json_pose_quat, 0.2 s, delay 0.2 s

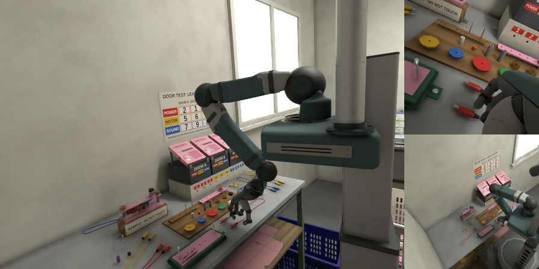R 293 50 30, -3 32 -95, 93 -35 -15, 31, tips 16 14 112, 16 77 109, 6 43 74. Camera -76 733 527, 58 -79 -18, -81 -57 -10
{"arm": {"position": [0.293, 0.050, 0.030], "rotation": [0.142, -0.818, -0.552, -0.077], "gripper": 0.031, "thumb": [0.016, 0.014, 0.112], "index": [0.016, 0.077, 0.109], "middle": [0.006, 0.043, 0.074]}}

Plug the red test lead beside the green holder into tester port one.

{"arm": {"position": [0.303, 0.055, 0.022], "rotation": [0.134, -0.832, -0.485, -0.232], "gripper": 0.012, "thumb": [0.017, 0.028, 0.106], "index": [0.017, 0.068, 0.108]}}
